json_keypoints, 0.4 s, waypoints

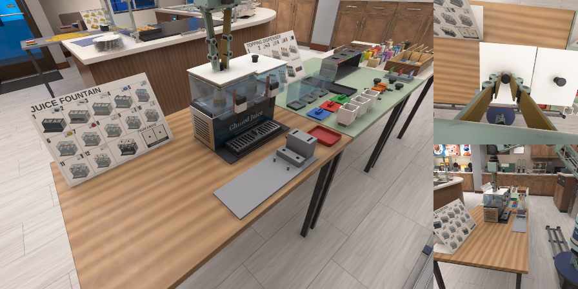R 862 -410 327, 0 0 -100, -47 -88 0, 26. Base. Camera 518 269 558, 39 -69 -61, -89 -45 -6
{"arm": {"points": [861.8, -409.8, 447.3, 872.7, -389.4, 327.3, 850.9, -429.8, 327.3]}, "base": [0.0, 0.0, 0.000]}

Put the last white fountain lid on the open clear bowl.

{"arm": {"points": [861.8, -409.9, 440.2, 870.7, -393.9, 320.2, 852.9, -425.5, 320.2]}, "base": [0.2, 0.3, 0.000]}
